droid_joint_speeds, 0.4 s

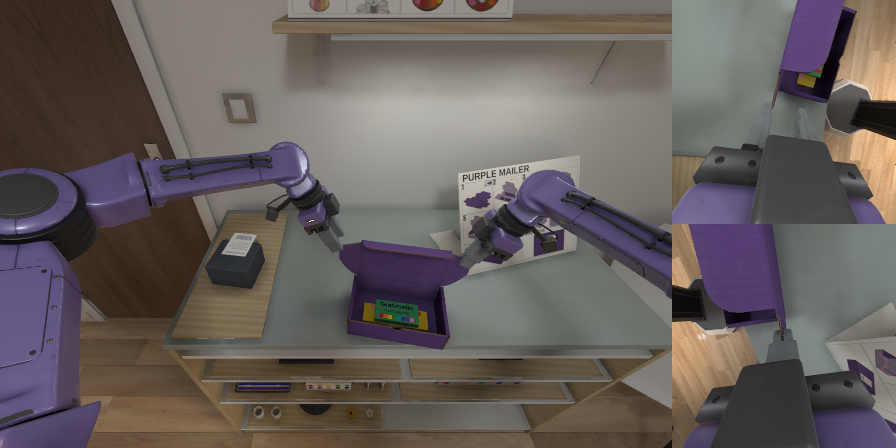R joints 103 34 72 65 -28 -91 -43, 621 -167 989, -3 37 -93, 100 9 0, 2. L joints 121 39 56 88 -28 -70 -29, 577 132 1027, 10 -42 -90, -99 -16 -3, 35. Torso joints 742. Base. Head 14 41. Camera 132 21 1467, 74 19 -65, 24 -97 0

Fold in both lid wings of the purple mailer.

[0.00, 0.00, 0.00, 0.00, 0.00, 0.00, 0.00, 1.00, -0.01, 0.00, 0.03, 0.01, -0.07, 0.00, 0.02, 0.63, -0.001, 0.000, 0.000, 0.000, 0.00, 0.00]
